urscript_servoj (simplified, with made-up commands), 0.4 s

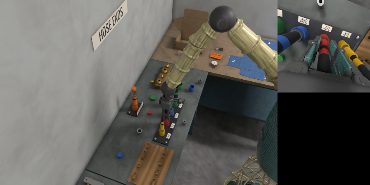R joints 133 4 6 110 -16 -23 24, 692 -196 107, 0 1 -100, 14 99 1, 27. Torso joints 713. Base. Camera 555 838 1388, 20 -66 -72, -97 -25 -4
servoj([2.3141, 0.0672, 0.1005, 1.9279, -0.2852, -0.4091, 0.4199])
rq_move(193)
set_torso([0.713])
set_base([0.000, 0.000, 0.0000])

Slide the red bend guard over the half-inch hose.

servoj([2.3136, 0.0681, 0.1004, 1.9274, -0.2854, -0.4088, 0.4193])
rq_move(127)
